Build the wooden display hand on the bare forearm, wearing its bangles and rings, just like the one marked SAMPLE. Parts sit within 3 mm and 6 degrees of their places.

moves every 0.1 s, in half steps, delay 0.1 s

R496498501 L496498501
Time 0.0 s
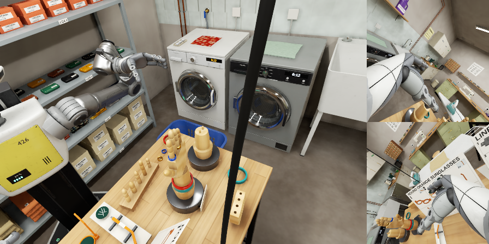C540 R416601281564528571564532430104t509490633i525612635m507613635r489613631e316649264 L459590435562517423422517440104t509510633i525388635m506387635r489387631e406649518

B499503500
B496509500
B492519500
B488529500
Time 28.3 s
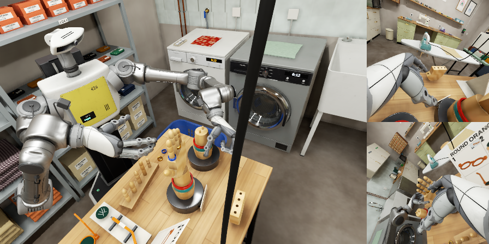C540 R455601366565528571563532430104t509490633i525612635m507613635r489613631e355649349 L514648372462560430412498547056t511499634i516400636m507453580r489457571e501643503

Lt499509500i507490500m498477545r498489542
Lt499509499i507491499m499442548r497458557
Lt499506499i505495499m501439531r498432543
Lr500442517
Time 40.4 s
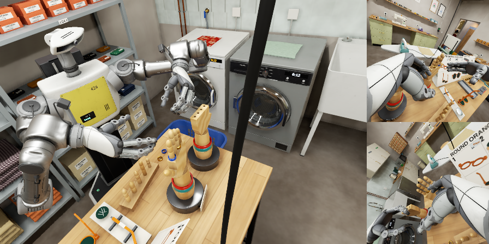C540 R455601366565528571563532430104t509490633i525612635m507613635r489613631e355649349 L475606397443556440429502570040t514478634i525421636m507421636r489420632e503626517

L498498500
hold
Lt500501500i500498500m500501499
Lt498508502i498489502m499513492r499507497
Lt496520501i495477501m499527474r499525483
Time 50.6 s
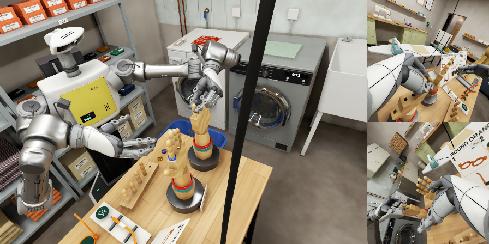C540 R455601366565528571563532430104t509490633i525612635m507613635r489613631e355649349 L497608394432556453444501583002t517462634i518435635m507452568r489453560e503632508

Li500499500
Lt500504500i500496500
hold
L496496501t499505500i499497500m500501504r500502503
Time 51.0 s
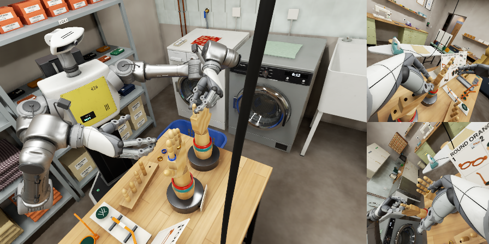C540 R455601366565528571563532430104t509490633i525612635m507613635r489613631e355649349 L497608394432556453444501583005t516463634i518433635m507452568r489453560e503632508

Lm500502507r500501505
L496496503i499500500m500502508r500501506
Lm500502505r500501506
L496498501t500501500m500501504r500501505
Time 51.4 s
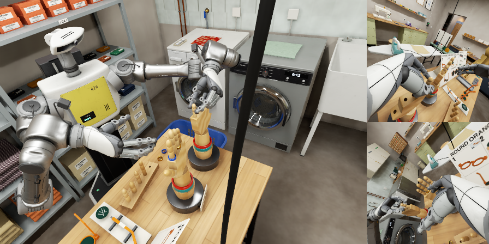C540 R455601366565528571563532430104t509490633i525612635m507613635r489613631e355649349 L497607394432556453444501583010t516468634i517430635m507454574r489454565e503631508

Lm500500502r500502504
L496488501m500499502
L496468503
L496460501t499503500i499497500m499499502r500500501
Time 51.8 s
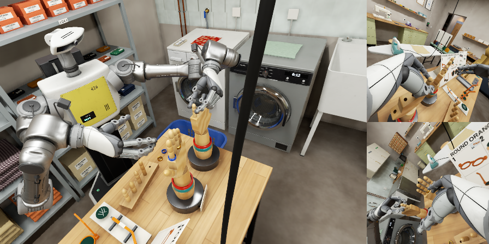C540 R455601366565528571563532430104t509490633i525612635m507613635r489613631e355649349 L497607394432556453444501583010t515468634i517430635m507454578r489457571e503631508

L492466499
L479472495
L460472490502500498500
L436476482501500496500
